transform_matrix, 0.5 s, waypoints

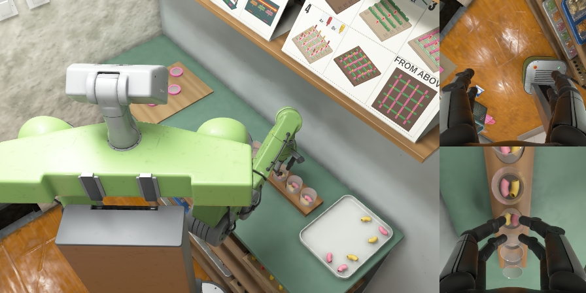R 402 -400 78, 0 0 -100, -65 76 0, 20, tips 19 -18 147, 18 18 146, -18 17 146, -18 -18 147. L 316 369 66, 0 0 -100, 0 -100 0, 126, tips 18 74 147, 18 -74 147, -18 -74 147, -18 74 147. Base. Camera -518 -216 1333, 63 3 -78, 2 -100 -1
right matrix: -0.764 -0.646 -0.003 0.402 -0.646 0.764 -0.002 -0.400 0.003 0.001 -1.000 0.078; gripper: 0.020; thumb: 0.019 -0.018 0.147; index: 0.018 0.018 0.146; middle: -0.018 0.017 0.146; ring: -0.018 -0.018 0.147
left matrix: 1.000 0.000 -0.001 0.316 0.000 -1.000 0.001 0.369 -0.001 -0.001 -1.000 0.066; gripper: 0.126; thumb: 0.018 0.074 0.147; index: 0.018 -0.074 0.147; middle: -0.018 -0.074 0.147; ring: -0.018 0.074 0.147
base: 0.000 0.000 0.000

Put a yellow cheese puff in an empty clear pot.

right matrix: -0.854 -0.521 0.004 0.387 -0.521 0.854 -0.002 -0.426 -0.002 -0.004 -1.000 0.094; gripper: 0.031; thumb: 0.019 -0.023 0.147; index: 0.018 0.024 0.146; middle: -0.018 0.024 0.147; ring: -0.018 -0.024 0.147
left matrix: 1.000 0.000 -0.002 0.316 0.000 -1.000 0.001 0.369 -0.002 -0.001 -1.000 0.067
